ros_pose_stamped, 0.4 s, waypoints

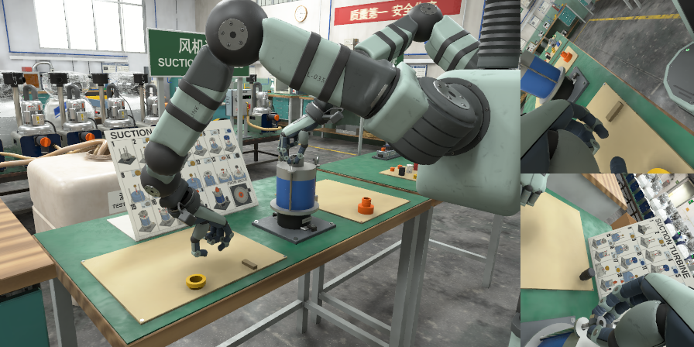R 467 55 201, 4 -2 -100, 76 65 2, 6, tips 12 30 104, 20 48 105, 4 50 105, -8 36 47. L 414 351 57, 0 0 -100, 4 100 0, 15, tips 14 -20 90, 14 -59 92, 6 -37 63, -8 -34 55. Base. Camera -164 769 416, 70 -67 -26, -69 -73 1
right_pose: {position: {x: 0.4674, y: 0.0555, z: 0.2013}, orientation: {x: 0.419, y: 0.908, z: 0.001, w: 0.021}}
right_gripper: {position: 0.0063}
right_thumb: {thumb_x: 0.0120, thumb_y: 0.0302, thumb_z: 0.1039}
right_index: {index_x: 0.0196, index_y: 0.0484, index_z: 0.1045}
right_middle: {middle_x: 0.0043, middle_y: 0.0499, middle_z: 0.1051}
right_ring: {ring_x: -0.0082, ring_y: 0.0358, ring_z: 0.0469}
left_pose: {position: {x: 0.4139, y: 0.3511, z: 0.0571}, orientation: {x: 0.019, y: 1.000, z: -0.001, w: 0.002}}
left_gripper: {position: 0.0154}
left_thumb: {thumb_x: 0.0142, thumb_y: -0.0198, thumb_z: 0.0905}
left_index: {index_x: 0.0140, index_y: -0.0590, index_z: 0.0917}
left_middle: {middle_x: 0.0056, middle_y: -0.0366, middle_z: 0.0625}
left_ring: {ring_x: -0.0084, ring_y: -0.0342, ring_z: 0.0550}
base: {forward: 0.0000, left: 0.0000, turn_left: 0.000}

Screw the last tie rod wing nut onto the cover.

right_pose: {position: {x: 0.4671, y: 0.0551, z: 0.1916}, orientation: {x: 0.419, y: 0.908, z: 0.001, w: 0.021}}
right_gripper: {position: 0.0000}
right_thumb: {thumb_x: 0.0112, thumb_y: 0.0425, thumb_z: 0.0997}
right_index: {index_x: 0.0187, index_y: 0.0439, index_z: 0.1029}
right_middle: {middle_x: 0.0050, middle_y: 0.0418, middle_z: 0.1014}
right_ring: {ring_x: -0.0082, ring_y: 0.0358, ring_z: 0.0468}
left_pose: {position: {x: 0.4139, y: 0.3512, z: 0.0570}, orientation: {x: 0.019, y: 1.000, z: -0.001, w: 0.002}}
left_gripper: {position: 0.0157}
left_thumb: {thumb_x: 0.0143, thumb_y: -0.0198, thumb_z: 0.0906}
left_index: {index_x: 0.0140, index_y: -0.0593, index_z: 0.0915}
left_middle: {middle_x: 0.0056, middle_y: -0.0366, middle_z: 0.0622}
left_ring: {ring_x: -0.0084, ring_y: -0.0342, ring_z: 0.0551}
base: {forward: 0.0000, left: -0.0001, turn_left: 0.000}
